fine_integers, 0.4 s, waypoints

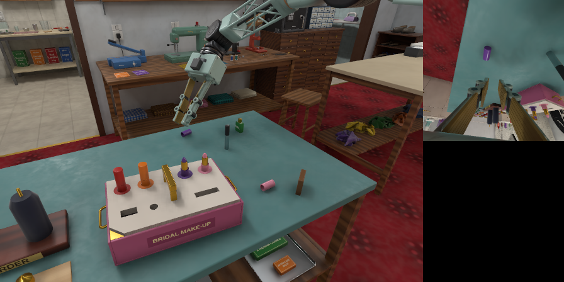R 998 445 97, -29 61 -74, -93 -38 5, 29. Camera 228 739 478, 76 -41 -50, -47 -88 0
99774,44523,9670,-21673,14921,8838,2909

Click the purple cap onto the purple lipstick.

103868,41495,6450,-21350,16035,7119,2910
